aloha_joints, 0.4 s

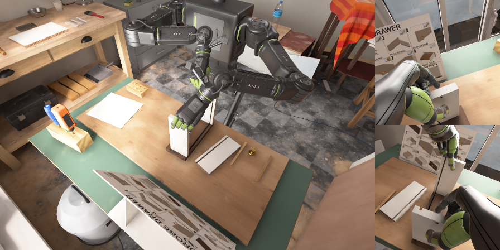R joints 89 0 -88 122 47 -93 126, 319 159 1039, -2 40 -91, 100 5 0, 21, tips 15 22 124, 15 72 125, 6 43 74, -10 40 66, -21 39 60. L joints 70 54 -63 108 64 -64 63, 544 175 1040, 3 -42 -91, -100 -6 -1, 21, tips 14 -21 124, 15 -73 126, 6 -43 74, -10 -40 66, -21 -39 59. Torso joints 446. Base. Camera 940 504 1594, -54 -39 -74, -60 80 1
[1.223, 0.948, -1.093, 1.879, 1.110, -1.110, 1.105, 0.22, 0.014, -0.021, 0.124, 0.015, -0.073, 0.126, 0.006, -0.043, 0.074, -0.010, -0.040, 0.066, -0.021, -0.039, 0.059, 1.550, -0.004, -1.528, 2.135, 0.820, -1.623, 2.190, 0.22, 0.015, 0.022, 0.124, 0.015, 0.072, 0.125, 0.006, 0.043, 0.074, -0.010, 0.040, 0.066, -0.021, 0.039, 0.060, 0.446, 0.000, 0.000, 0.000]

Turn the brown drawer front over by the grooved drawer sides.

[1.222, 0.949, -1.093, 1.879, 1.110, -1.108, 1.106, 0.10, 0.015, -0.028, 0.124, 0.015, -0.062, 0.125, 0.006, -0.043, 0.074, -0.010, -0.040, 0.065, -0.021, -0.038, 0.060, 1.550, -0.004, -1.528, 2.134, 0.819, -1.623, 2.191, 0.11, 0.015, 0.030, 0.124, 0.016, 0.065, 0.125, 0.006, 0.043, 0.075, -0.010, 0.041, 0.067, -0.021, 0.039, 0.060, 0.446, 0.000, 0.000, 0.000]
